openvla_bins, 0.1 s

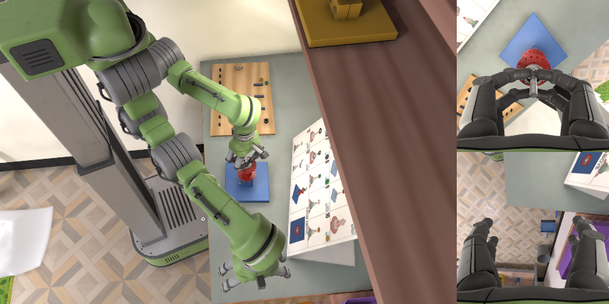R 60 283 764, 5 53 85, 98 -19 7, 126, tips 18 -74 147, 18 74 147, -18 74 147, -18 -74 147. L 54 28 1061, 5 53 85, -74 59 -32, 5, tips 18 10 131, 18 -11 131, -18 -8 130, -18 9 130. Base. Camera 1062, -5 -53 -85

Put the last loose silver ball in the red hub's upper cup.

128 128 128 128 128 128 255 128 128 128 128 128 128 128 128 128 128 128 128 128 128 128 128 128 128 24 128 129 128 128 128 128 128 127 128 128 128 128 128 128 128
